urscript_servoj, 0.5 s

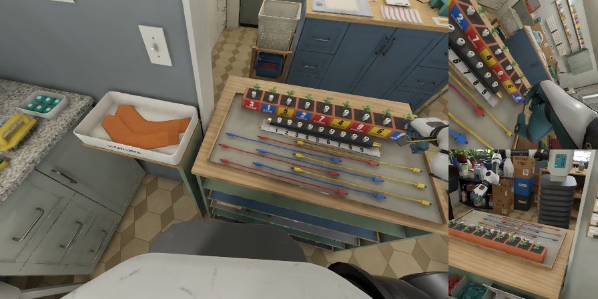R joints -37 94 98 19 -31 66, 449 -590 182, 7 -37 -93, 98 -12 13, 10, tips 17 29 107, 18 65 108, 7 44 75, -10 41 66, -21 39 60. Torso joints 441. Base. Head 3 57. Camera 61 -3 690, 54 3 -84, 6 -100 0
servoj([-0.6381, 1.6423, 1.7129, 0.3380, -0.5400, 1.1541])
rq_move(227)
set_thumb([0.017, 0.029, 0.107])
set_index([0.018, 0.065, 0.108])
set_middle([0.007, 0.044, 0.075])
set_ring([-0.010, 0.041, 0.066])
set_little([-0.021, 0.039, 0.060])
set_torso([0.441])
set_base([0.000, 0.000, 0.0000])
set_head([0.0569, 0.9936])

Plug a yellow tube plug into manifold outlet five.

servoj([-0.6542, 1.4019, 1.5314, 0.2645, -0.5745, 0.9015])
rq_move(226)
set_index([0.017, 0.065, 0.108])
set_middle([0.006, 0.044, 0.074])
set_base([0.000, 0.000, 0.0001])
